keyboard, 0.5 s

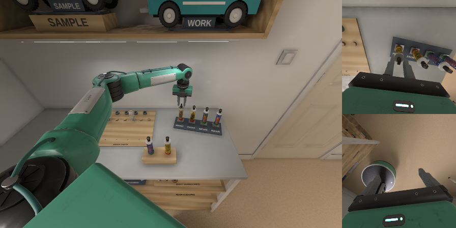R 551 510 6, 0 100 0, 86 0 -51, 110. L 66 489 650, 0 100 0, 98 0 -17, 25. Base. Head 31 41. Camera 655, 0 66 75, 100 0 0

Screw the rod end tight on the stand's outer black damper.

L> q64
